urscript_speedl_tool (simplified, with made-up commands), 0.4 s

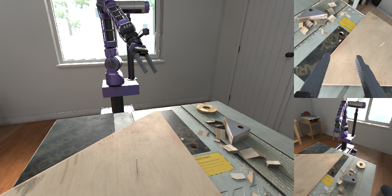R 11 119 660, 44 71 -56, -69 -13 -71, 52. Camera 379, -1 36 93, 100 1 0

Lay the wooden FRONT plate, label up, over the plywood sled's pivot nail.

speedl(in_tool([0.052, -0.178, 0.113, 0.13, 0.00, -0.04]), a=5)
rq_move(89)
